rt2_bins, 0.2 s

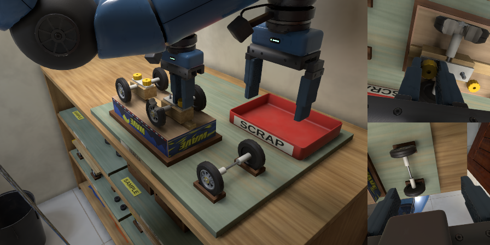R 562 -346 1025, 0 0 -100, 4 -100 0, 94. L 526 -114 947, 0 0 -100, -11 99 0, 25. Base. Camera 190 -614 1248, 48 71 -52, 82 -57 -3

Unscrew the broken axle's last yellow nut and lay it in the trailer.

0 128 128 128 128 128 128 0 128 128 128 128 128 212 204 128 128 128
